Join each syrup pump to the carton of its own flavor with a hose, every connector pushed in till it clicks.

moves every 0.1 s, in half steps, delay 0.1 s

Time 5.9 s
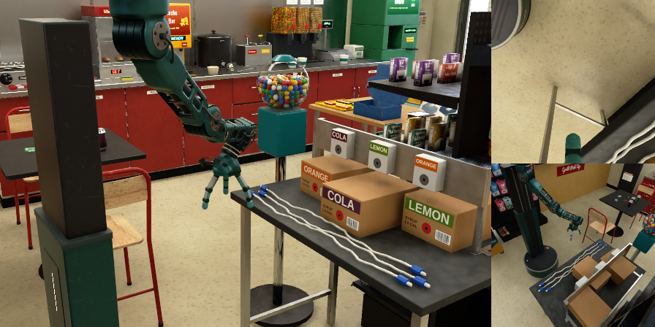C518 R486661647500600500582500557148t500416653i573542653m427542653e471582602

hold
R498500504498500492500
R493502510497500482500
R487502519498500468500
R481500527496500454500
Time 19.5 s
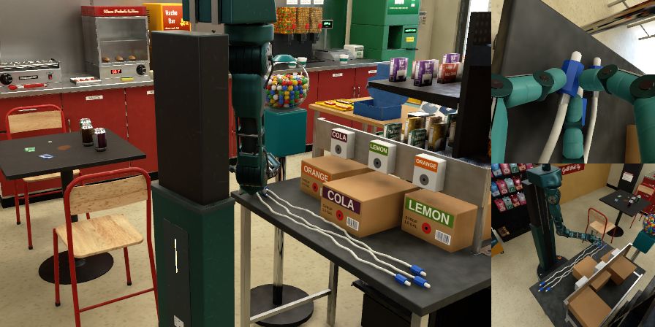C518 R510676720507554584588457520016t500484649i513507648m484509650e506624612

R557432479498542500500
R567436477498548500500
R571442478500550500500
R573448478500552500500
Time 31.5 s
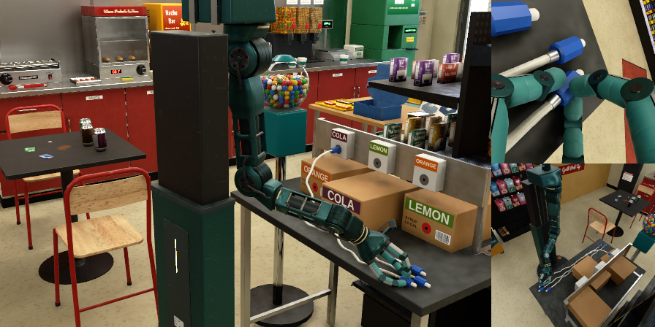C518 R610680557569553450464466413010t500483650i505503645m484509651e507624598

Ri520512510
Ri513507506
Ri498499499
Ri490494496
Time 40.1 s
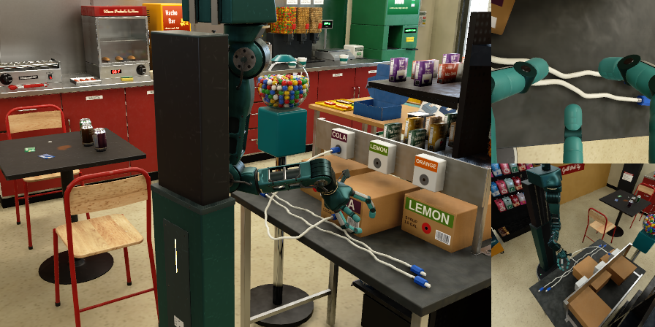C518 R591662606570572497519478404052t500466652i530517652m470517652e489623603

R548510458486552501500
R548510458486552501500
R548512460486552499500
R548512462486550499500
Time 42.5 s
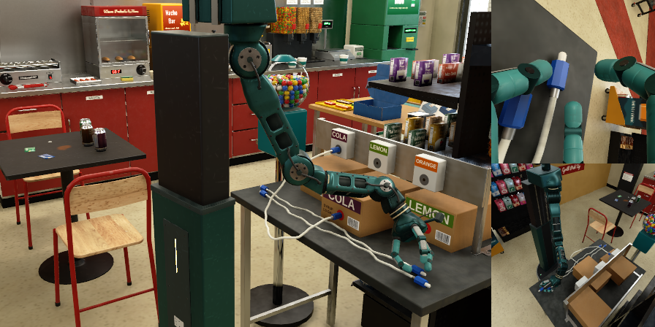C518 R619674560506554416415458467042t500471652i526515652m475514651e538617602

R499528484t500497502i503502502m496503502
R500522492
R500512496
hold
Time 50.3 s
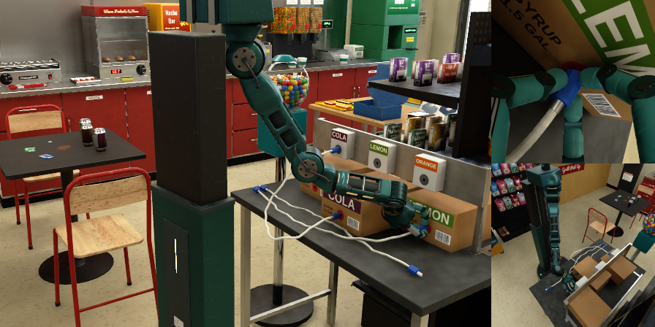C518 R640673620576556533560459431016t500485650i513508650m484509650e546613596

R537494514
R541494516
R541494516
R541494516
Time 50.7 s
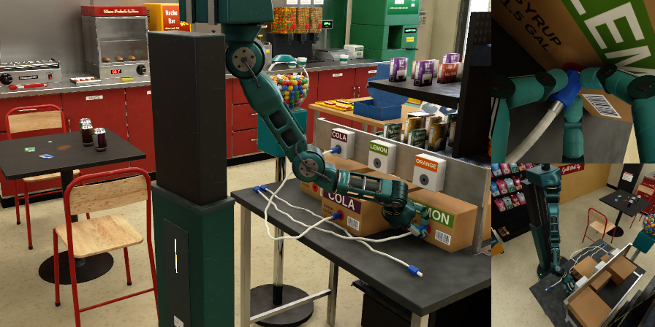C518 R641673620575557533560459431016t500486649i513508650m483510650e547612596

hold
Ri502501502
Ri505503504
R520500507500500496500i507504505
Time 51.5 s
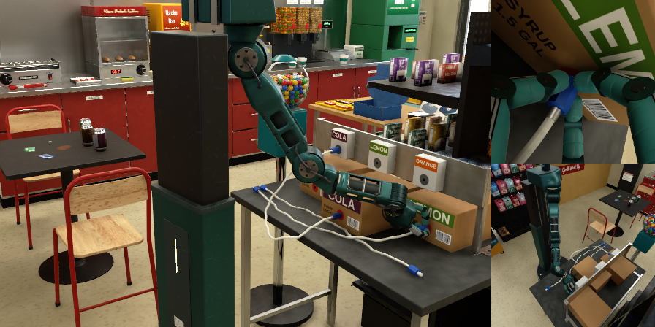C518 R642672621578552534558458430012t500487649i509505649m482510652e545613596

R508498502505500490500
R514498507502500492500
R521498511
R527496515
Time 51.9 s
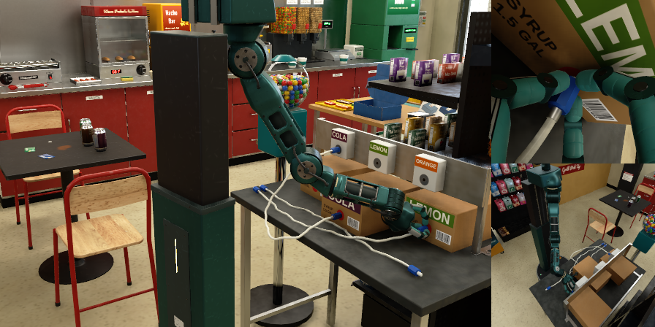C518 R642673621581546536556456430014t500487649i510506649m482510652e545613595

R533496518
R535496518500500496500i500500501
hold
hold
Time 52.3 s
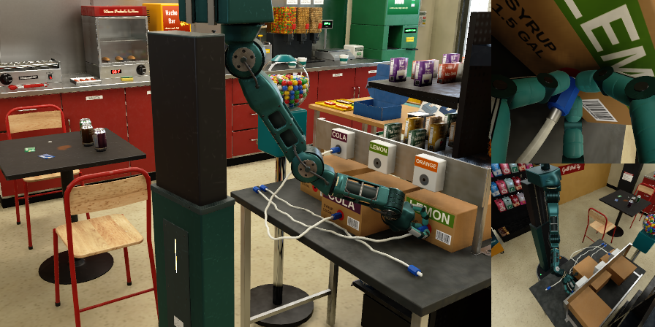C518 R642673621581546535556457429013t500488648i510506648m482510652e546613595

Ri503501502
Ri505503503
R535496516i506504504
R537496518
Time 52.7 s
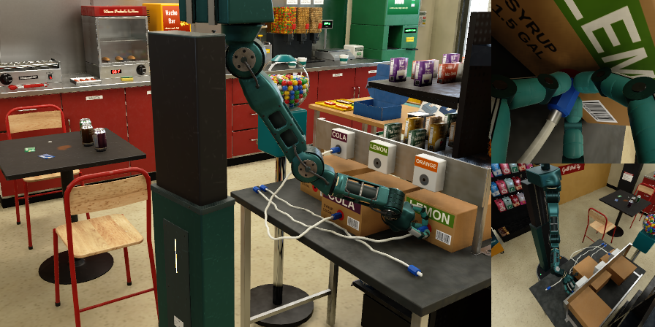C518 R642673622581546535556456429012t500489647i508505648m481511652e546613596

R539496520
hold
Ri504502502
Ri505503503
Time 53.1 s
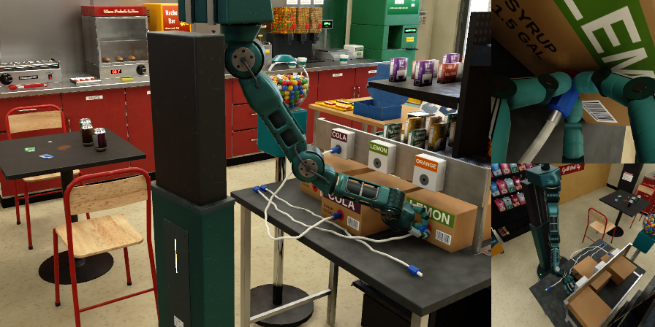C518 R642673622581546535556456429012t500489647i508505648m481511652e547612596

Ri507504504
R535496518i509505506
R529496514i511506507
R523496511i512507507
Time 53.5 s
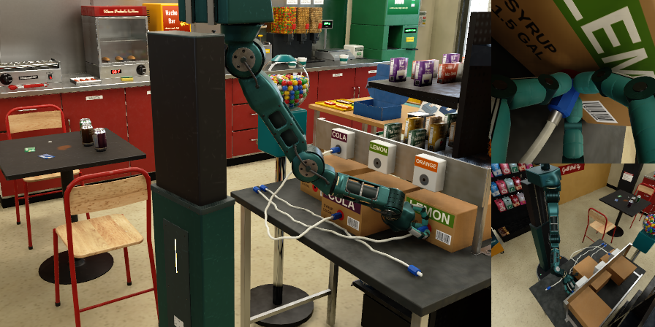C518 R643673622581546535555456429012t500489647i508505647m481511652e547612596

R518496507
R512496505
R504496500
R492496494
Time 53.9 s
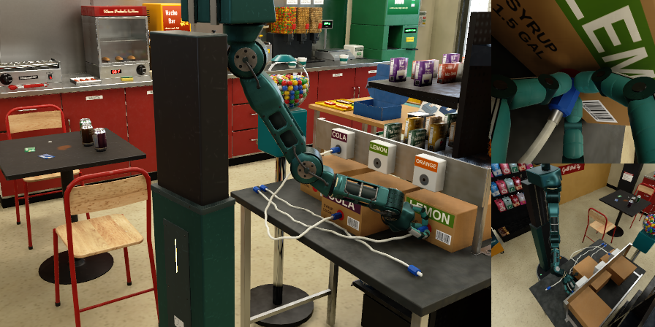C518 R642673622582546535555456429012t500489647i509505649m481511652e545614596

R477498485
R463498474i499499498
R456498470t500527480i492496494
R461502478t500525481i492495495
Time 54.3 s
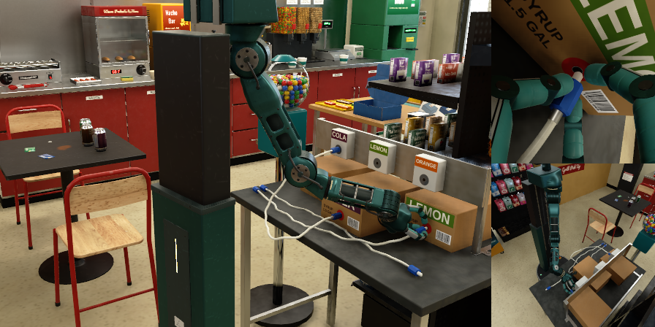C518 R638672619582545536555455430018t500492647i518510653m480512653e539616595

Rt500525482i497498499
R498502502
Rt500524482m545475461
hold
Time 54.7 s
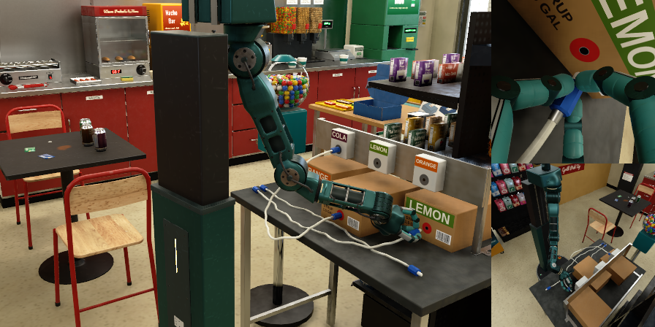C518 R633673616582545536555455429013t500492647i510506649m479512653e534618594

hold
hold
R506500502498498506500
R514498509495496510500
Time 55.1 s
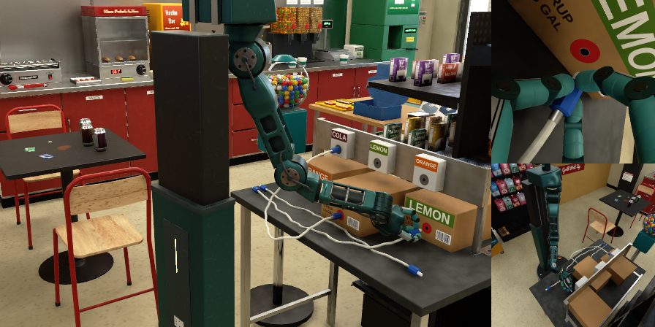C518 R633673616582545536555455429013t500492647i510506649m479512653e534619594

R517498511495496510500
R517498511495494512500
R516498509493494512500
R518496509495496510500
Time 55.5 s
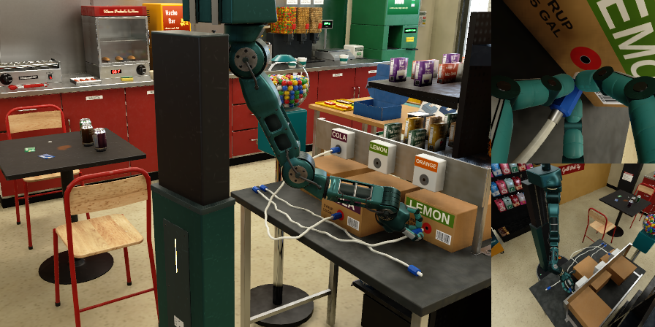C518 R636673618577552536561458433012t500492646i510506649m479512653e540616594

R515500511498498506500
R513500511
R514500509
R516498509
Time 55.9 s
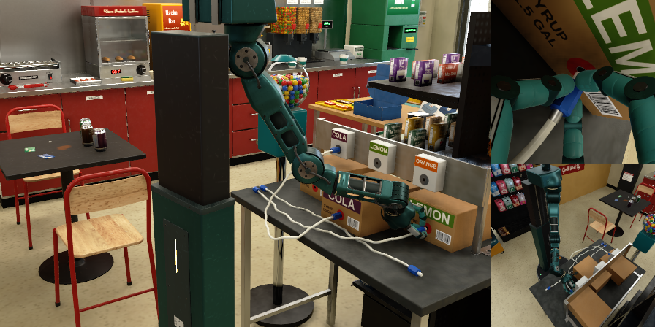C518 R639673620574556537564459435012t500492646i510506649m479512653e545613595

R514498509
R516498507
hold
hold
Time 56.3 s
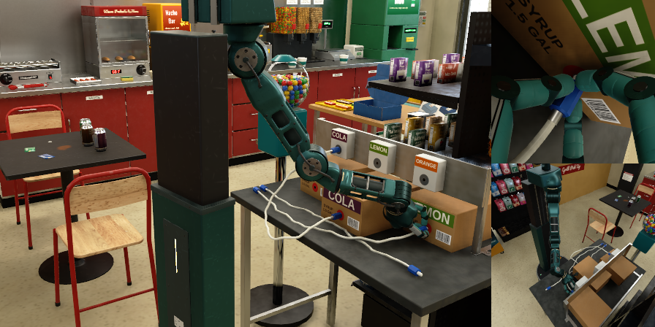C518 R641673621574557537564459435012t500492646i510506649m479512653e548611595

Ri502501501
Ri503502501
R510500503i504502501
R510500503500500496500i505503501
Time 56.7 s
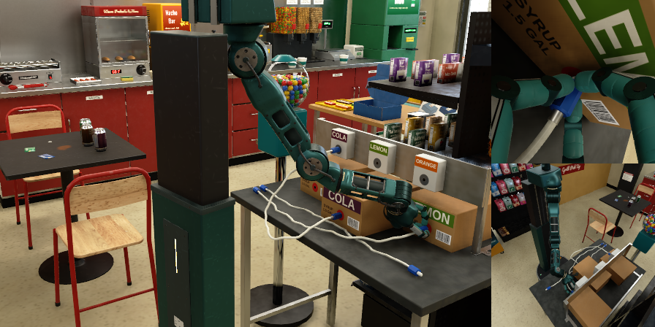C518 R642673622574556537564459435012t500492646i509505649m479512653e549611595

R512500505503500490500i506503502
R514498505505500488500i506504503
R514498505505500488500
R516496505505500488500
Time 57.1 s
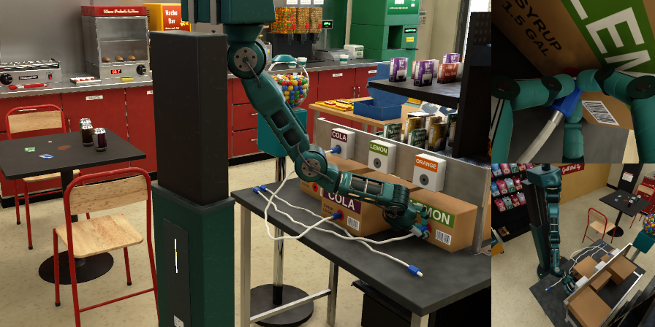C518 R642673622577551538561457434013t500492646i511506649m479512653e548612595

R518496505507498486500
hold
Ri498499500
Ri496498499
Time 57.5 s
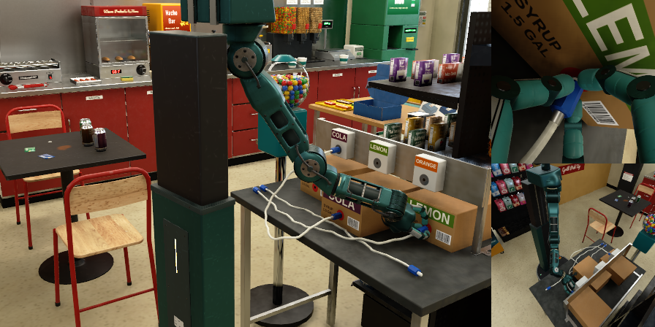C518 R642673622579546540560456433014t500492646i512507649m479512653e547612594

Ri495497499
Ri497498499
R512498505500500496500i501500500
R506500502i502501500
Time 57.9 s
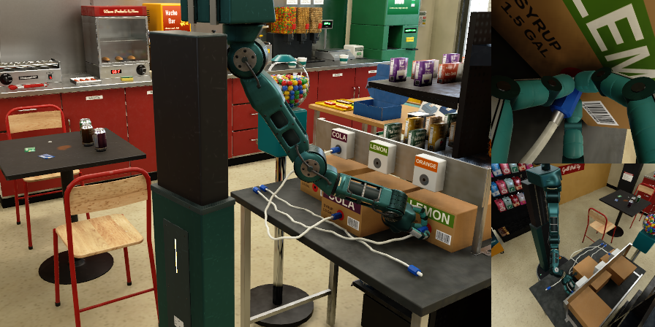C518 R642673622579546540560456433011t500492646i509505649m479512653e547612594

R504500502
hold
hold
Rt500508493m530482480
Rt500484499m492505500
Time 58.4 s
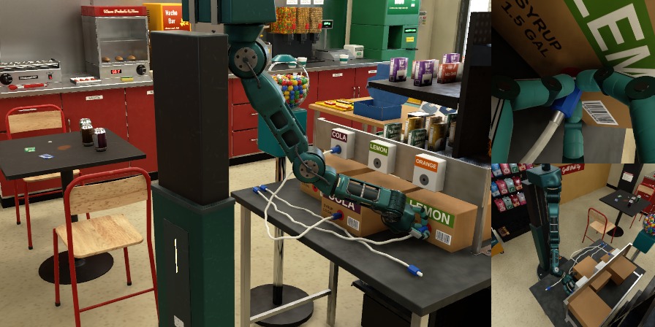C518 R642673622580545540559456432013t500492646i510506649m479512653e546613594

Rt500487496m488507499
Rt500488495m487507499
Rt500492500m489507501
Rt500499503i501501501m499500501
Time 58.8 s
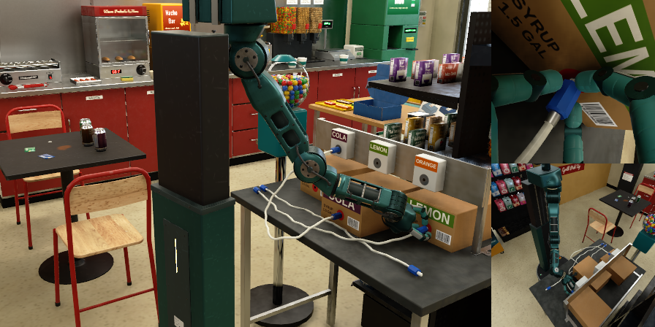C518 R642673622580545540559456432027t500480643i510505648m471517652e547612594

R500500500t500503504i502501502m504498501
Rt500505503i502501503m506497501
Ri503502503
hold
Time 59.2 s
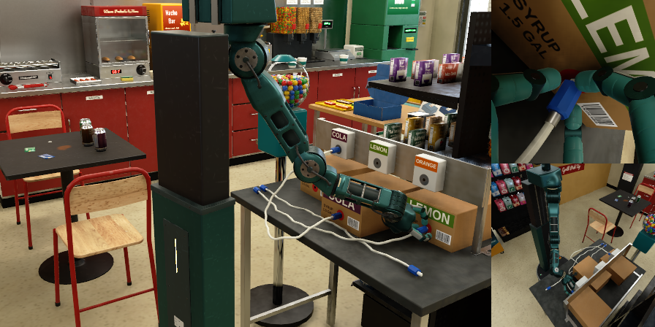C518 R642673622580545540559455433028t500479645i510506649m470518653e547612594

Rt500501500i504502502
Ri504502501m501499500
R502500500t500490506i517510503m503499499
R496502496500498500500i520512503
R489502489500496500500i522513504
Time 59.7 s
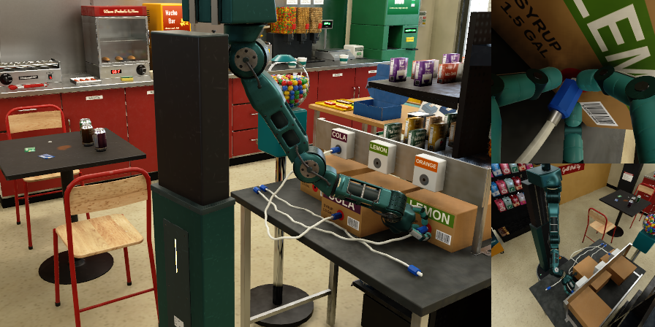C518 R642673622580545540559456433029t500477650i513507649m473515654e546612594

R485500485500494498500i520511503m501500499
R481502483500492498500i514508502
R481504483500492500500i507504501
R487504489500494500500i495497500
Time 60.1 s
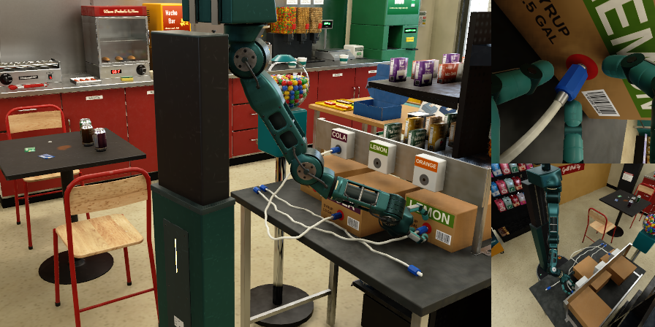C518 R638673619578544544561455435047t500471653i533519653m475515653e545613593

R492504494i491495500
hold
hold
hold
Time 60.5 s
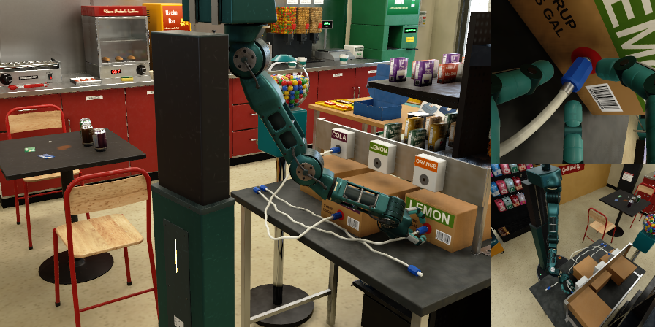C518 R636674617577544546563455437043t500471653i527516653m475515652e544613591

Rt500503500i497498500m502499500
R500498500t500509500i492496500m507496500
Rt500512500i489493500m510494500
R498500500t500512500i488493500m510494500
Rt500505498i493496497m506496498
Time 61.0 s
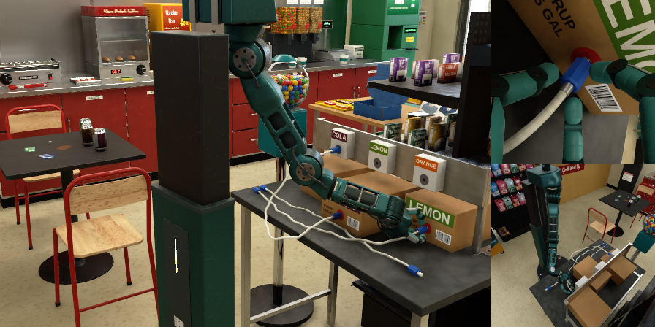C518 R637674617577544546563455437033t500476653i522513653m478513653e544614592

Rt500517492i479488487m521488488
Rt500516491i481489487
Rt500510496i490494495m511494494
R500500500t500504498i495497498m506497497
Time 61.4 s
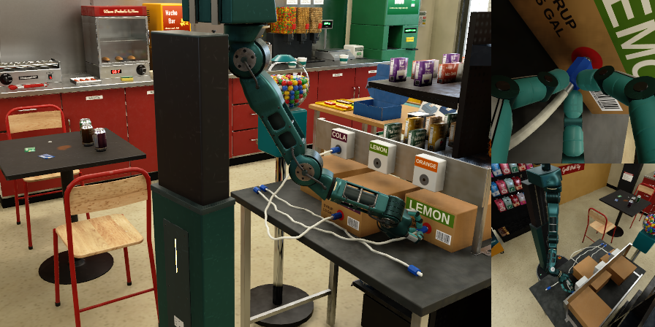C518 R636674617577544546563455437009t500487651i511506650m488507650e544614592

Rt500502500i498499500m503498499
hold
Rt500503499
Ri497498499m504498498
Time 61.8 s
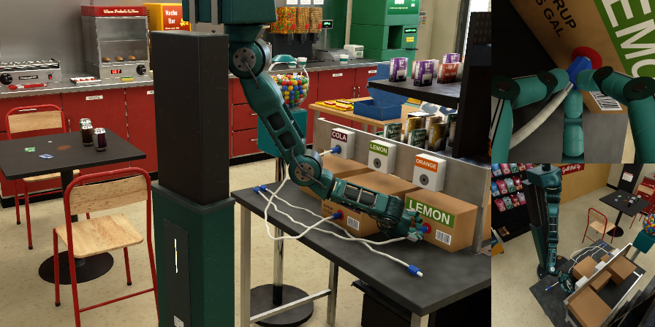C518 R636674617577544546563455437010t500486652i510506650m488507651e543614592

Rt500504498
hold
hold
R502500502498498502500
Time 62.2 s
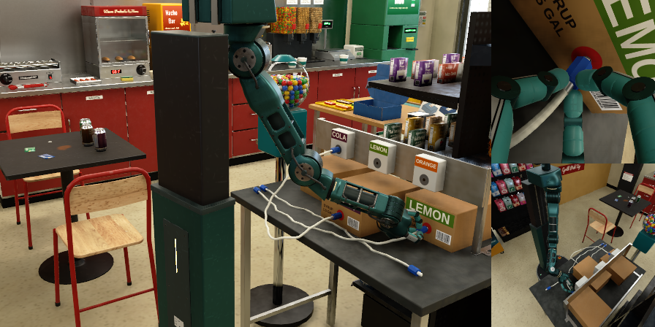C518 R636674617577544546563455437010t500486652i510506650m488507651e543614592

R502498500496498504500
R504494500496500506500
R504494500496500508500
R504494500496498508500
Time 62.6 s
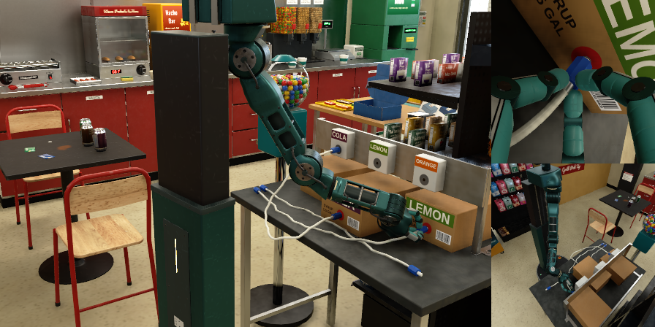C518 R636673617576547545565455438010t500487652i510506650m488507651e544614592

R504494500
hold
hold
R502500500500500500500
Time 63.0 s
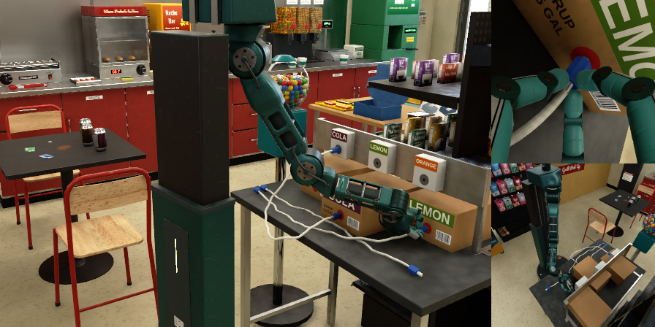C518 R636673617574550545567456440009t500487651i510506650m488507651e545613592

R504500500
R508500502
R512498507
R516498509
R521498511
